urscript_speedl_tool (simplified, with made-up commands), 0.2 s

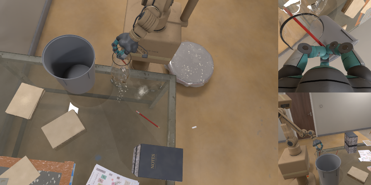R 8 791 483, -54 80 -28, -69 -60 -40, 2, tips 0 -8 107, 12 7 111, -11 6 111. Camera 1057, 13 93 33, 99 -14 0

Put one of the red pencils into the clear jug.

speedl(in_tool([0.003, -0.040, 0.028, 0.00, 0.00, 0.00]), a=5)
rq_move(255)
set_thumb([0.000, 0.000, 0.000])
set_index([0.000, 0.000, 0.000])
set_middle([0.000, 0.000, 0.000])
